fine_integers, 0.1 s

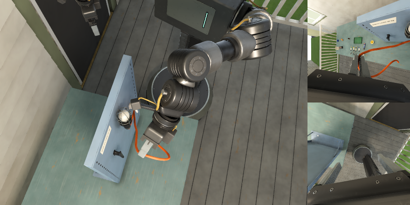R 399 -301 1355, -5 -2 -100, -68 -74 5, 110. L 756 175 1489, 65 -10 -75, -76 -6 -65, 6. Camera 861 270 2233, -31 -19 -93, -53 85 0
39906,-30078,135492,28966,-11278,-655,11000,75626,17454,148854,-18729,18245,-7974,641

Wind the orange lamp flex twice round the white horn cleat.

39972,-29926,135499,28950,-11267,-664,11000,78872,21553,143746,-19028,18138,-7889,0
